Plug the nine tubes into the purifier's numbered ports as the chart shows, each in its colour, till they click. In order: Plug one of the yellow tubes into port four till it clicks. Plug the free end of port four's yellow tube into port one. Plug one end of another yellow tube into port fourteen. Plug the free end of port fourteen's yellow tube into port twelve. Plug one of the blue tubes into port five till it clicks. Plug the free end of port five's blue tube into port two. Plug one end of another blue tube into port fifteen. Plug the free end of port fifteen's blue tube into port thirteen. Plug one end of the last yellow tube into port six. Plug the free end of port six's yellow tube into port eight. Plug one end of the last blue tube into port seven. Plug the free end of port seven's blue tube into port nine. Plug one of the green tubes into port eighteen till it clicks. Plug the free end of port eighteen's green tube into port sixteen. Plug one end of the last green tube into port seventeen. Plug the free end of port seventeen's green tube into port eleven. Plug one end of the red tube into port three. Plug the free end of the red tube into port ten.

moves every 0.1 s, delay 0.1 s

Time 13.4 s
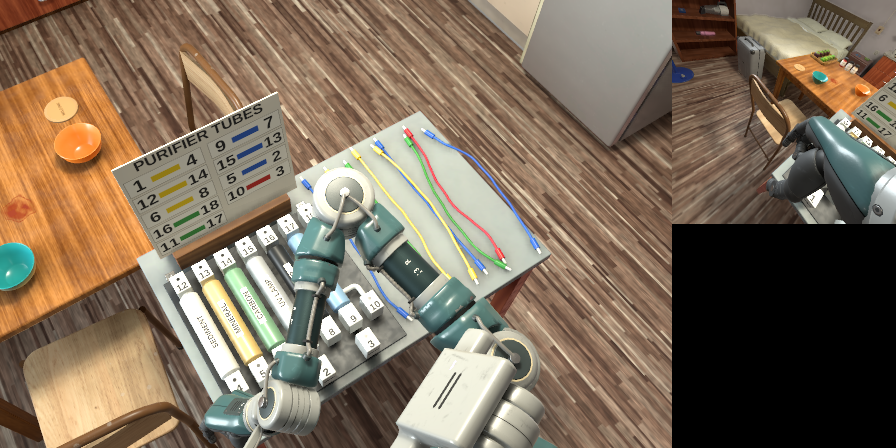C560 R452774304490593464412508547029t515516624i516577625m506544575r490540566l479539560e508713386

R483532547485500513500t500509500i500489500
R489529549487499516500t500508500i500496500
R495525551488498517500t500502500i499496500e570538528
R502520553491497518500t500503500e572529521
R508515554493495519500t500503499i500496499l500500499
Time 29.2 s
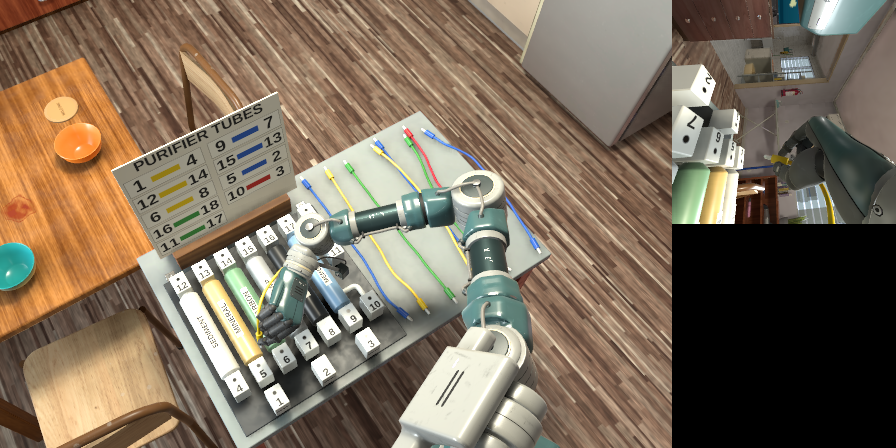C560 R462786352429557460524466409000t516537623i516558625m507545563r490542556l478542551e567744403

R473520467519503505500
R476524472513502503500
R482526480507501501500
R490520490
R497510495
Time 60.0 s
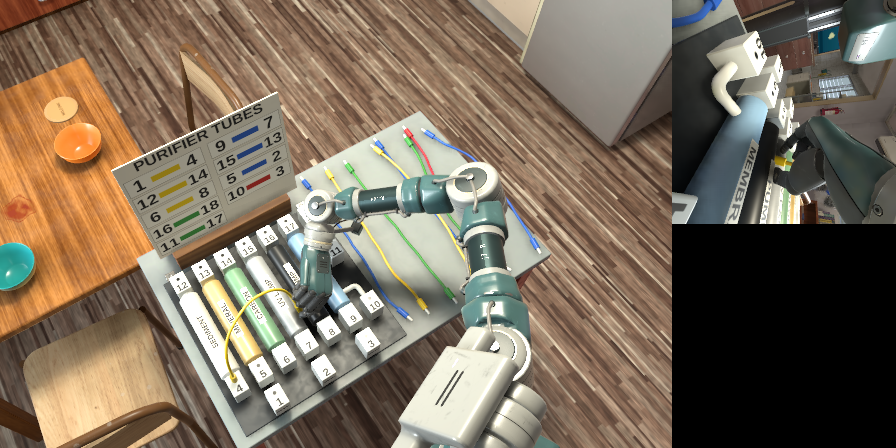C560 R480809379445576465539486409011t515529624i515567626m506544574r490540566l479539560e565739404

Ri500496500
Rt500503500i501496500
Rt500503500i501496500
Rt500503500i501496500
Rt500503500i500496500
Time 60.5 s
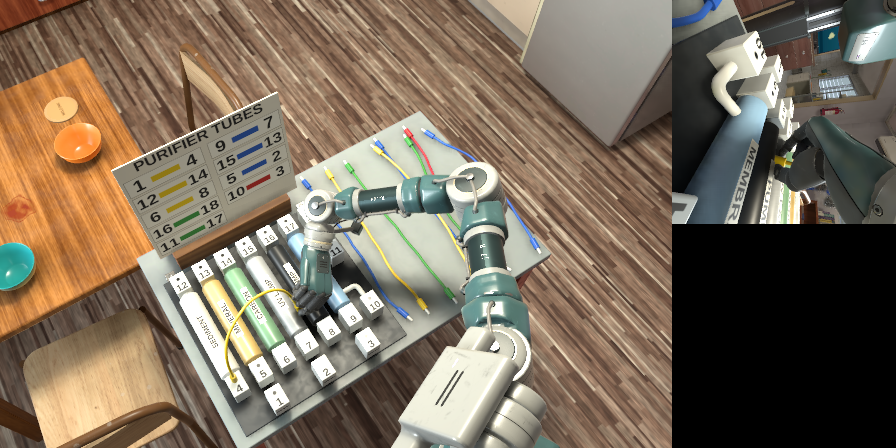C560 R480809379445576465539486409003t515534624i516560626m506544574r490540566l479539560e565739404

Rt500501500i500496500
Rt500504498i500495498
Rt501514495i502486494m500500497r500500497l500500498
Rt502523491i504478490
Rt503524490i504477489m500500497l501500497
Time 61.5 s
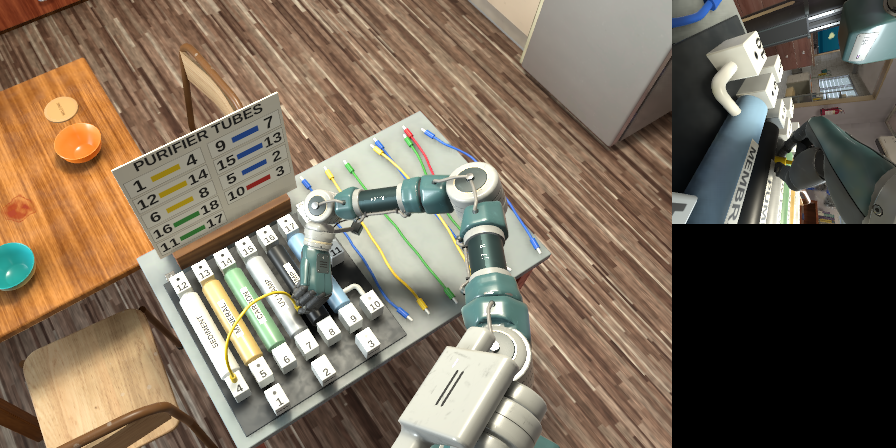C560 R480809379445576465539485409000t515536623i517557625m506544567r490540559l479540554e565739404

Rt504522491m500500497r500501497l500500498
R500498499
R500492498500499500500m500500497r500501498l500501498
R499484496500498500500
R497473492499495500500
R495464488498491501500m500501499r500501499l500501499
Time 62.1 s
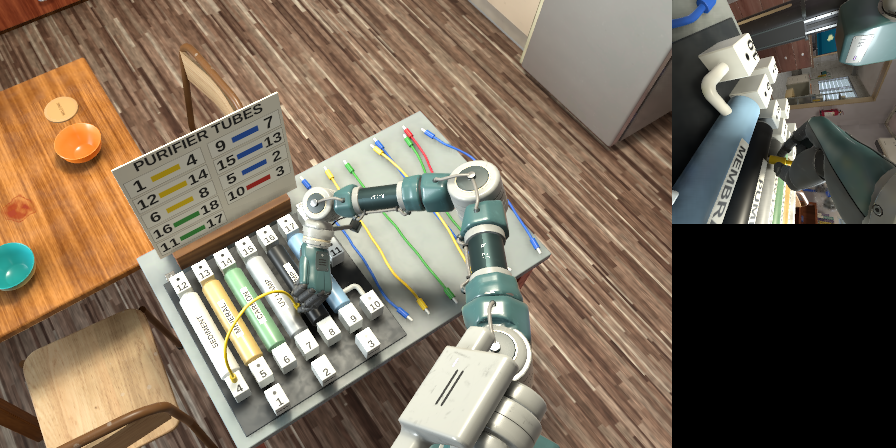C560 R479804378447576463542485410000t515536623i517557625m507544563r490541557l478541552e565738404

R492456482497487502500
R491453476497484502500
R491454468497482503500
R493460462496481504500
R495473454497481505500e475496499
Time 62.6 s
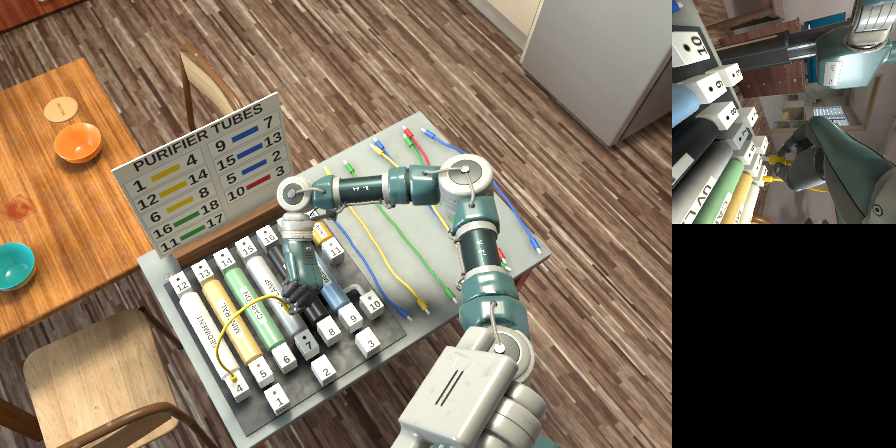C560 R476782365456571445565483426000t515536623i517557625m507545563r490542556l478542551e557734404

R496487449498483506500e476499498
R495505447500487508500e480503498
R493521449501492508500t505523491r500501500
R491533456502497508500
R490537465503500506500
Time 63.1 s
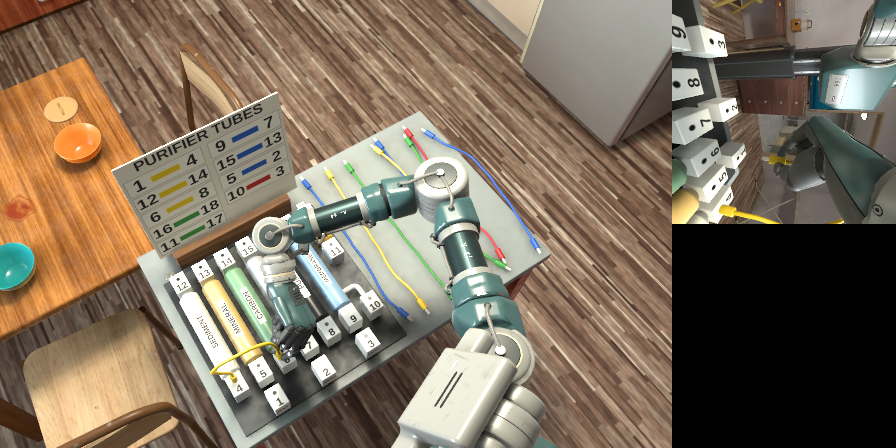C560 R472786340459566437580493440000t515536623i517557625m507545563r490543556l478542551e546736403

R491536476503501504500
R493529485502501503500
R496517492t502523490i503476489
R500507497
hold
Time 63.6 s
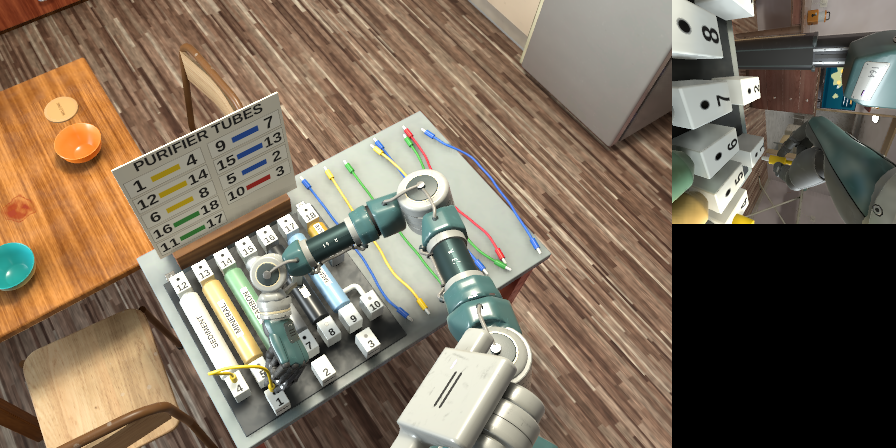C560 R469798333455566439579498439000t514536623i518557625m507545563r490543556l478542551e542742401

hold
R500499499
hold
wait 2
R500501499497500496500
R499502499494500492500
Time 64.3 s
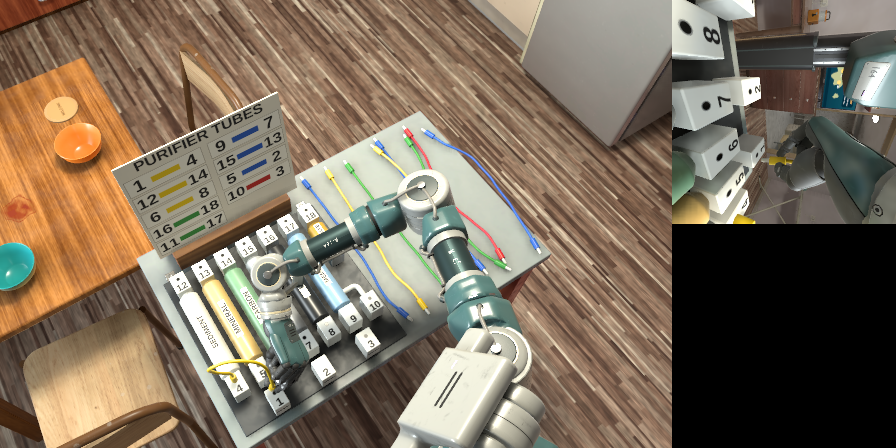C560 R469798334456566439579497439000t514536623i518557625m507545563r490543556l478542551e542742401

R499504500492500490500
R499504500493500491500
R500502499495500494500
hold
hold
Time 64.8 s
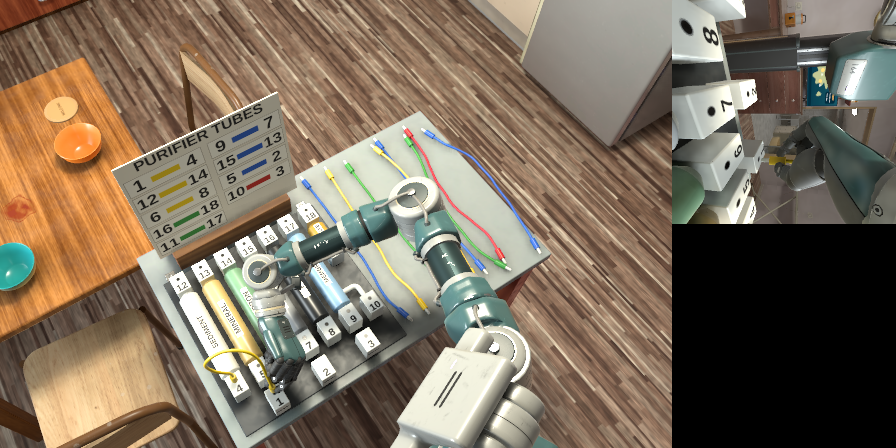C560 R469799334465564432578480441000t514536623i518557625m507545563r490543556l478542551e538745400

hold
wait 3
R501502499
R501503499500500501500
R501505499
R501505499
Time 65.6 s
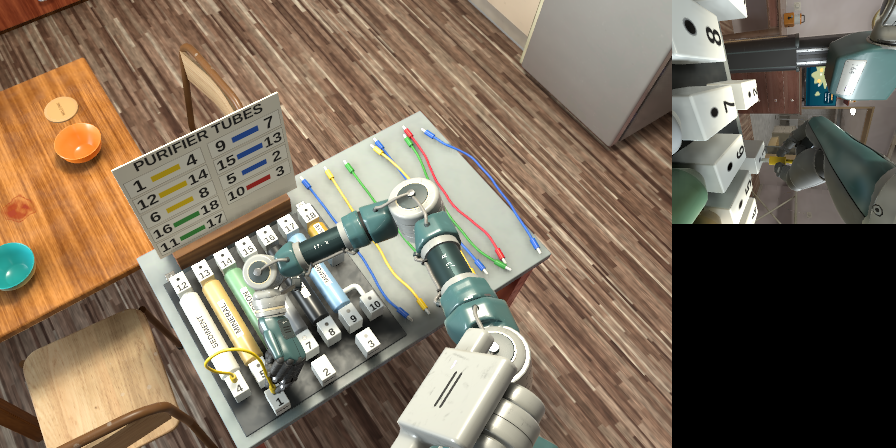C560 R469800334464564432578480441000t514536623i518557625m507545563r490543556l478542551e538746400

R500507499
R500507499
R500506499
hold
R500502499
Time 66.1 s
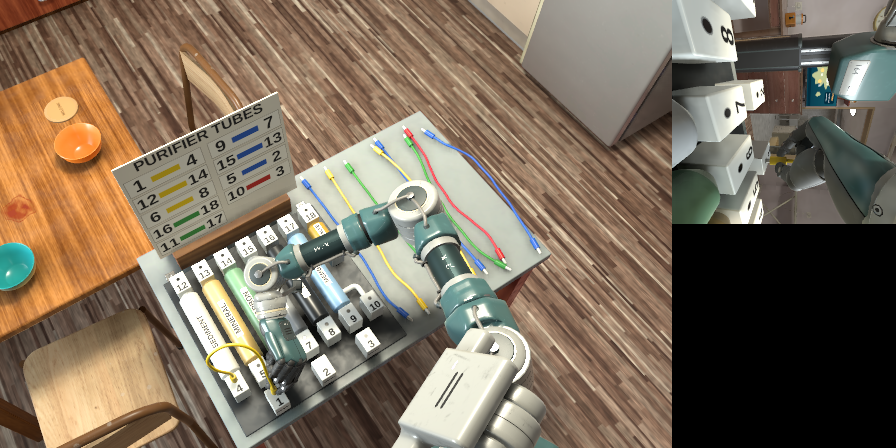C560 R469803334464563432578480441000t513537623i518557625m507545563r490543556l478542551e538747399

hold
hold
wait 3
R499504499t507533483i505466480
R498507500500500499500t508539478i506461475
R498509501t508540477i507460474
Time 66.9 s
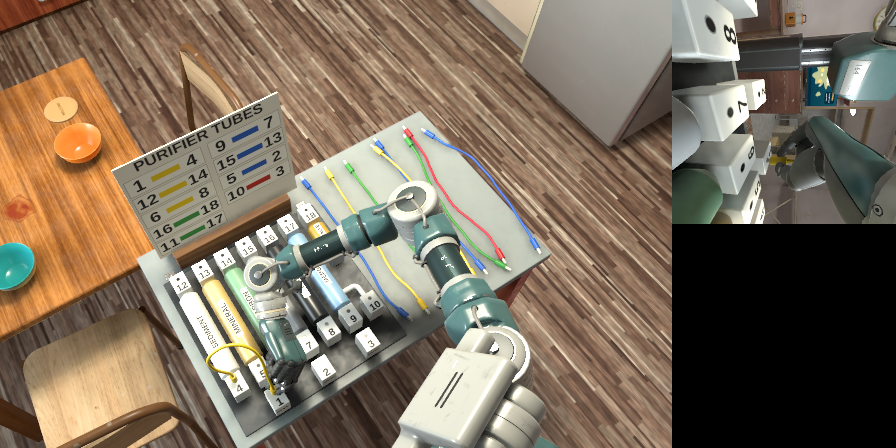C560 R469803334464563431578480441000t512538623i517557625m507545563r490543556l478542551e538748399

R498511501
R497513501
R497513501
hold
R497509499t514534480i509456473
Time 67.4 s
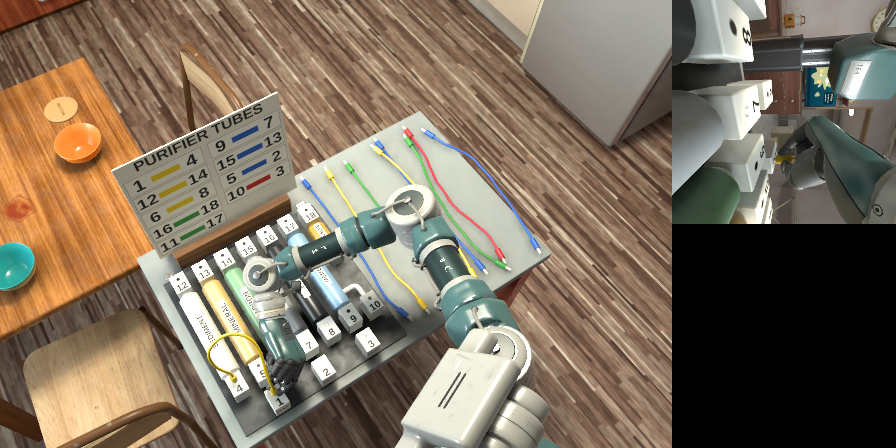C560 R469806335465563431578479441000t506545620i517558625m507545563r490543556l478542551e537749398

R496506497501501500500t514531482i508459475
R497505495i509457473
hold
hold
hold
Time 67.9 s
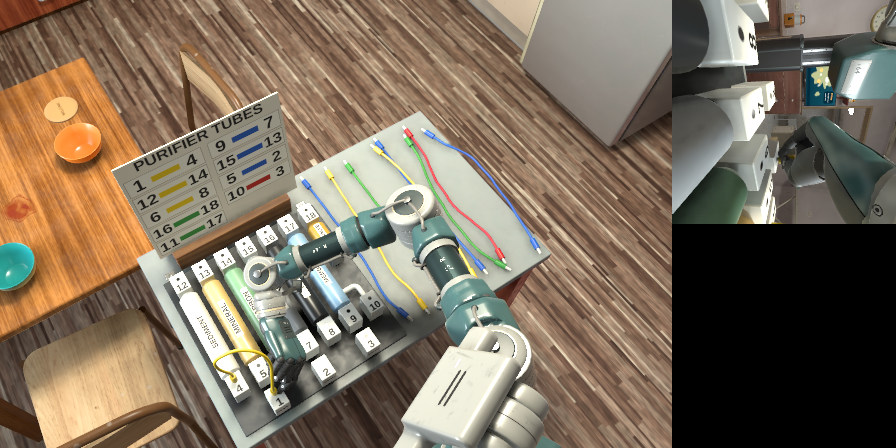C560 R469807336465563431578478441000t510550619i516559625m507545563r490543556l478542551e537749398

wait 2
R498501497t509523486i508459475m500500501
R500499498t507509496i504473488m500499504r499500503l501499503
R500499498t505490504i500494498m500499509r500499504l501498507
Rt504482505i498505500m500499506r500498508l500498505
R499500499t504480505i498507500m500500506
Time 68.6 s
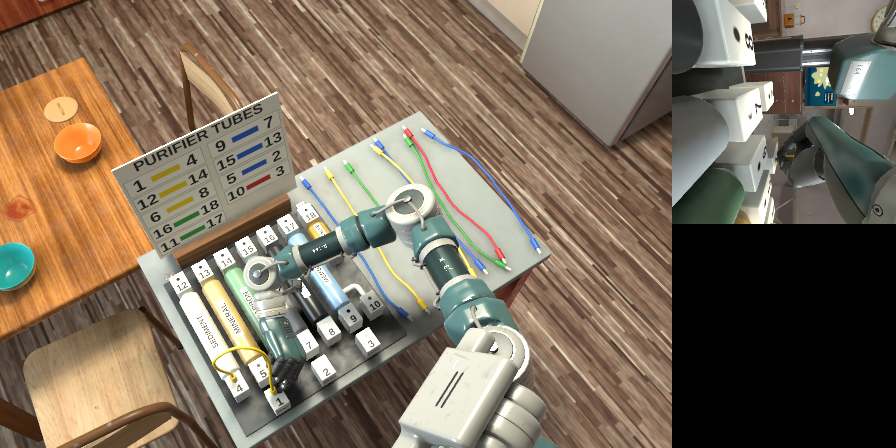C560 R469806336465564431578479441000t514542622i516558625m507544570r490542561l479540556e537749398

Rt502484503i498507500m500499504r500499504l500500502
Rt500495501i498506501r500500502
R500498498t500501500m500500502r500500502
R501493495i499501500l500500502e499493501
R501487492i500498500e499493501
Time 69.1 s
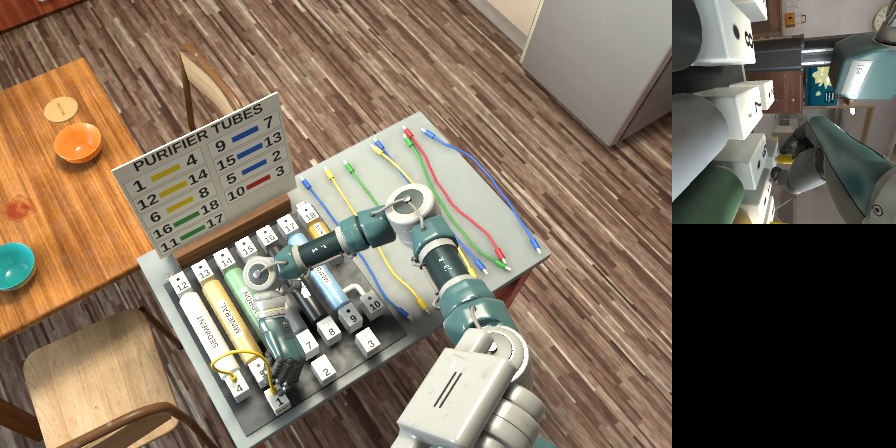C560 R469805335465564432578479440010t516530625i515566626m507543574r490541566l478540558e537748399

R501484490i500497500l501499502e500491502
R501485491t499500500e501494502
R500489494e500497501
R500495497
hold
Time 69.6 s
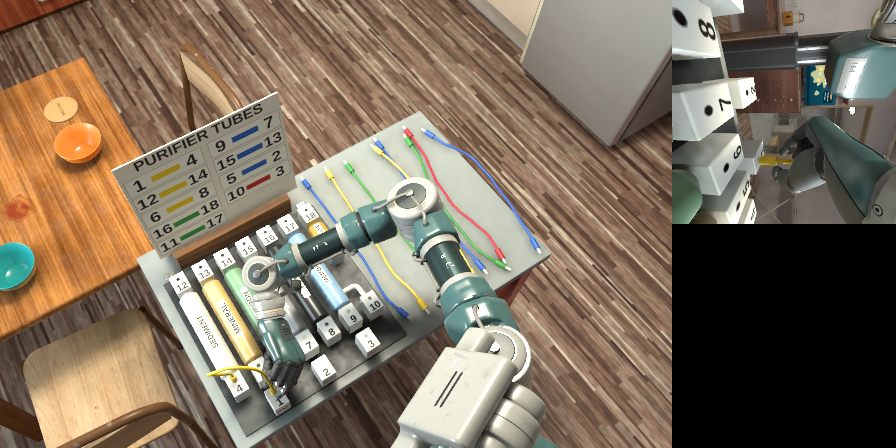C560 R469799333464564432578479440008t515530624i515563626m507543574r490541566l479539560e538745399

Rt500503500i501495500
Rt500505500i501493500
Rt500505500i501493500l500500499
Rt500500499i501493500
Ri501493499
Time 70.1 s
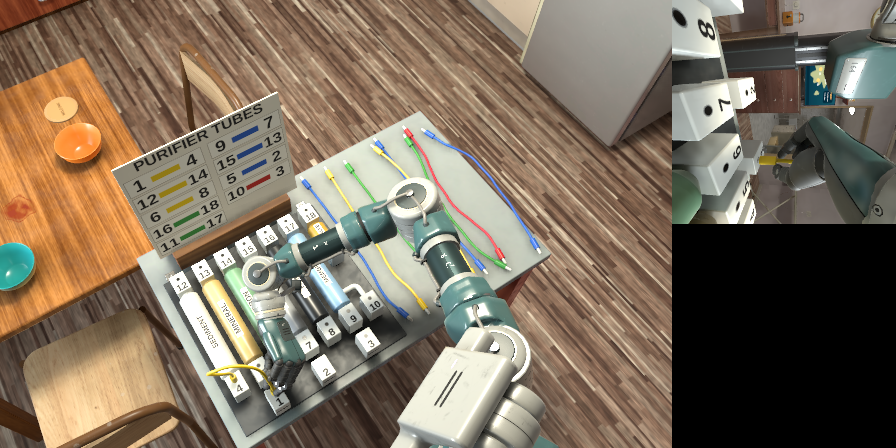C560 R469799333464564432578479440002t515533625i516556626m507543574r490541566l479539560e538745399

Rt500499500i501492499
Ri501492498
Rt501508498i501491497m500500499r500500499
Rt501509498i501491497m500500497r500500498l500501498
Rr500500497
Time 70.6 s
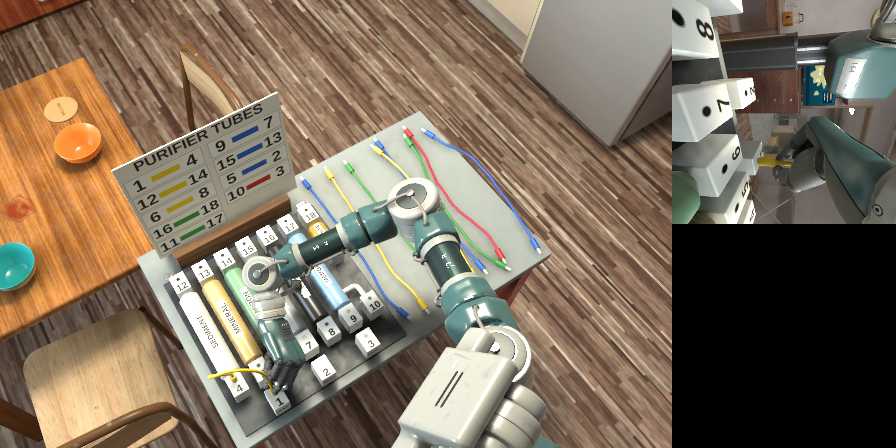C560 R469799332465564432578479440000t514533624i517551625m507543573r490541565l479539559e538745399

Rt502508498i502491497
Rt502510497i502490496m500500498r500500498l500500499
Rt502512497i502489496l500500499
Rt502513496i502487495
R500503499t502513496i502486494
R500505499t502515496i503485494m500500499r500500499l500500499
R501508499t502516495i503484493
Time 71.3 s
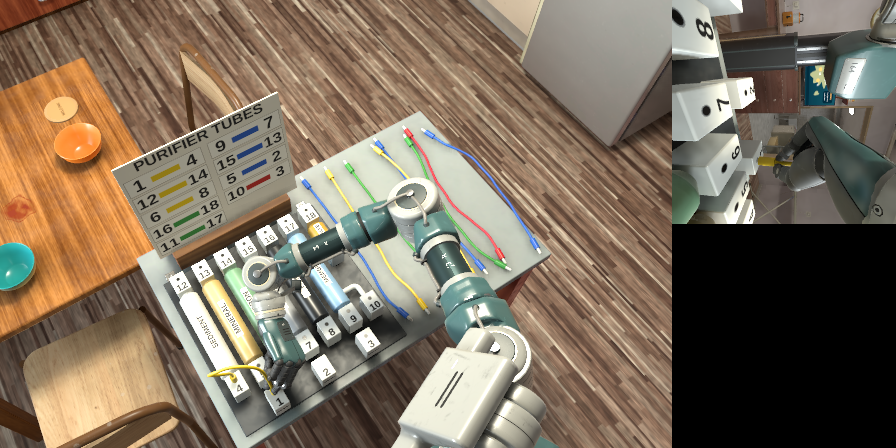C560 R469799332464564432578479440000t514534624i517550625m507543570r490541563l479540556e538745399

R501511499501500500500t502517494i503482492r500501499
R501512499t503517494i504481492
R501513499501500500500t503518494i504480491m500500499r500501499
R501515499501500500500t503519493i504478490
R501518499t504520493l500500499
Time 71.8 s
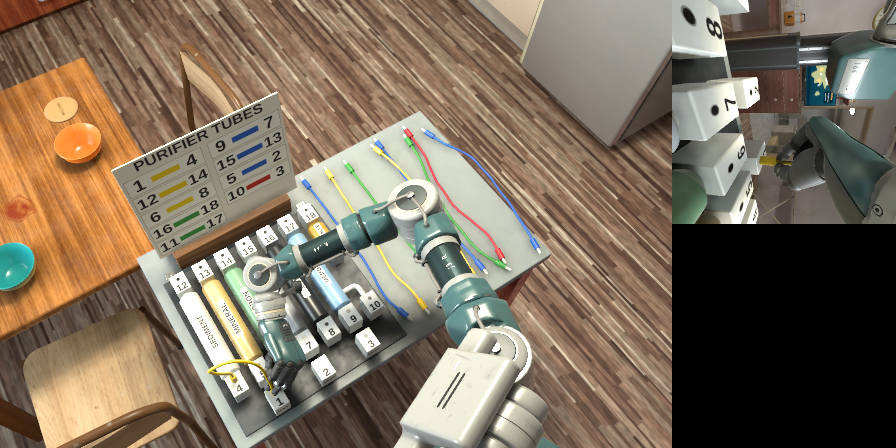C560 R469801333463563431578480441000t513536624i517551625m507543569r490541561l479540555e538746399

R501519499t504520492i505476488
Rt505515495i504478491
hold
Rt511512496i505474489
Rt511513496i505473488
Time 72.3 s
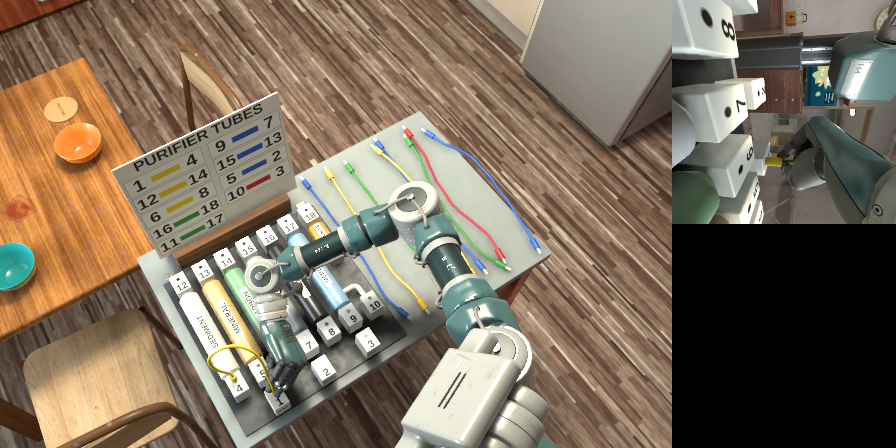C560 R469803333463563431578481441000t505542621i516555626m507543568r490542561l478540555e538747399

Rt511515495i505472487m500500499r499500499
R500511498i506471487
Rt512516495i506470486
Rt512517494i506469485l501501499
R500509498t512518493i506468484m500501499r500500499
R500503498t513519493i507467484
R500497499t513520492i507467483
R499497499i507466482
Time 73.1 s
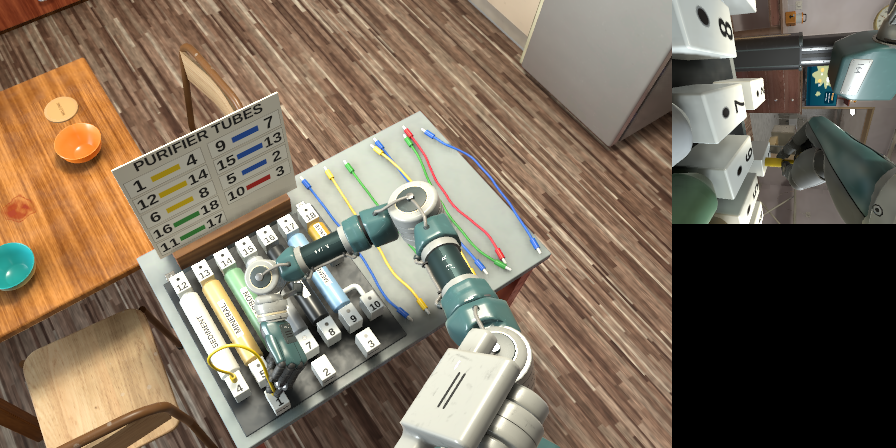C560 R470802332464563432578480441000t506543621i516552626m507544567r490542559l479541554e538747399

R499498500t512522490i507466481m500500499
R499498500t511523490i507466481r500500499
Rt511524489i507465480l500500499
Ri507464479r500501499
Rt511525488i507463478m500500499
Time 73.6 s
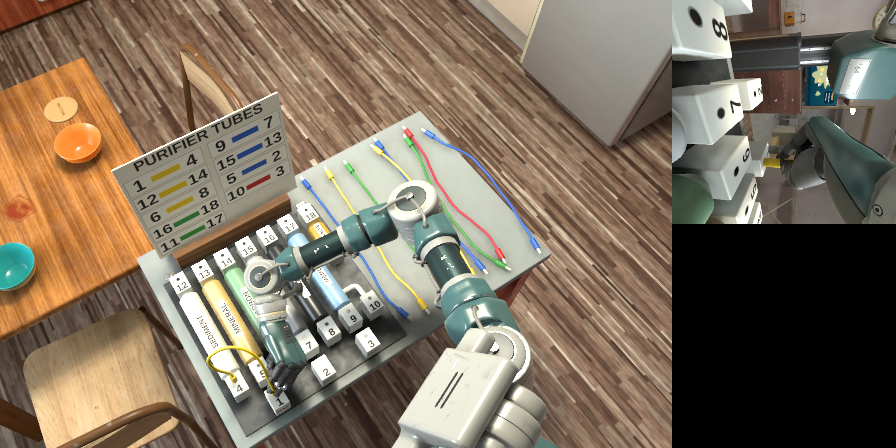C560 R470802332464564432578480440000t507543621i517552626m507544566r490542559l479541553e538747399

Rt512526487i508463477r500501499
Rt512527486i508462476
Ri508461475
R499499500t511524488i507465479
R499500500t509508497i503484492m500499504r500500502l500500502
Rt508490503i499507499m499499507r500497504l500499503
R499500500t507483504i498517500m499499508r500499504l501497504
Rt510483503i499516499m500500506l501498504
